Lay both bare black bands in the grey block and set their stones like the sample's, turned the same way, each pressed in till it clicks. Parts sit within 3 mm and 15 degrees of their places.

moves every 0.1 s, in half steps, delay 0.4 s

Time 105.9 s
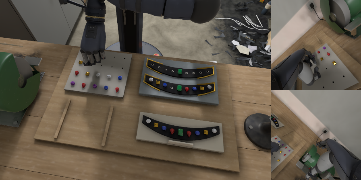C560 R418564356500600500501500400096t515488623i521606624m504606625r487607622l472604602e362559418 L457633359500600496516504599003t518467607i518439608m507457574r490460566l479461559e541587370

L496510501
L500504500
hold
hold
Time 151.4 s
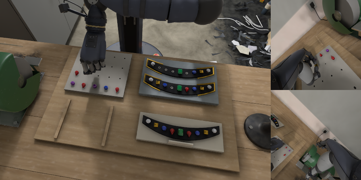C560 R418564356500600500501500400096t515488623i521606624m504606625r487607622l472604602e362560418 L467634350499600496517504598001t518465607i518443608m507457566r490460559l479460553e553588370

L600500510502498498500
L600500510500498498500m500499499r500498499l500500499
L597502511500496498500
L593502511e587494556
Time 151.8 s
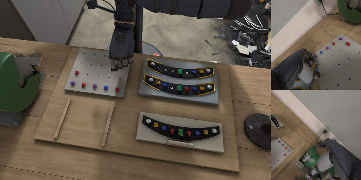C560 R418564356500600500501500400096t515488623i521606624m504606625r487607622l472604602e362559418 L490633352499600496515504599001t518465607i519443608m506456563r490458556l478458552e575588375

L580504507502498500500e577492557
L562508504e556498548
L538512503500498498500e534502529
L518514502
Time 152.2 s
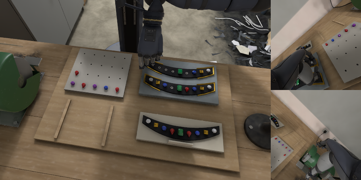C560 R418564356500600500501500400096t515488623i521606624m504606625r487607622l472604602e362559418 L511633355500600496513504599001t518465607i519443608m506455563r490457556l478458551e596587386

L506508501
hold
hold
hold
